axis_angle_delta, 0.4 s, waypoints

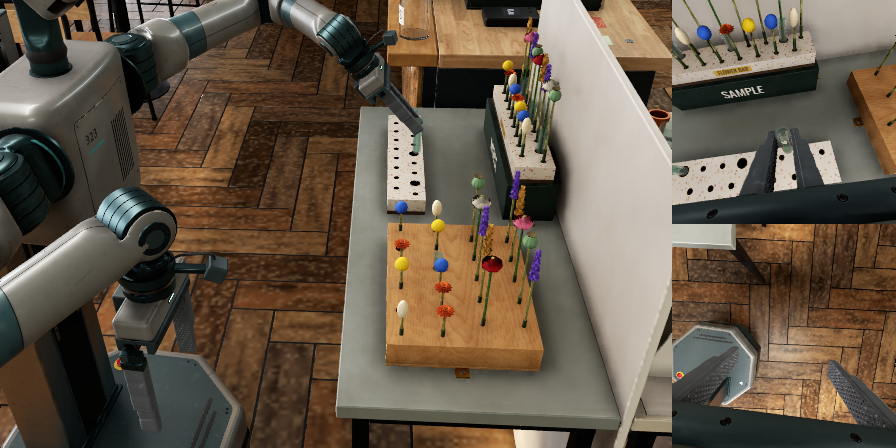R 378 -423 187, 0 0 -100, 0 -100 0, 128. L 646 383 168, 64 6 -77, 9 -100 0, 20. Base. Camera 715 -1048 926, -14 80 -58, 99 16 -1

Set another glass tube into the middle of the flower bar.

right position: 0.0 0.0 0.0; rotation: -0.92 -0.38 0.08 0.1
left position: -1.1 10.3 -3.9; rotation: 0.01 -0.98 0.20 0.7; gripper: 1.7
base: 0.0 -0.1 0.0
